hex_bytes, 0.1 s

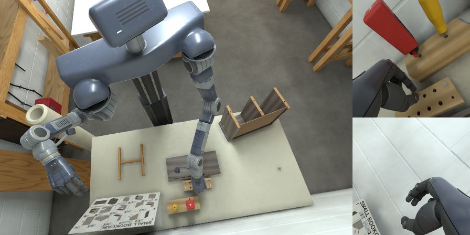R -412 697 36, 23 86 -46, 62 -50 -61, 30, tips 15 24 124, 23 69 125, 6 69 126, -10 40 66, -21 39 59. L 23 1165 56, 0 100 0, -16 0 99, 0, tips 15 -37 124, 16 -55 126, 7 -45 64, -10 -43 57, -22 -41 52. Base. Camera 2031, -7 91 40, 100 8 0

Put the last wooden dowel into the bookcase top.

800800800800800800AFC80080080080080080080080080080080080080080080073284177A7FE7FF7F2FEA800800800800800800800800800800800800800800800800800800
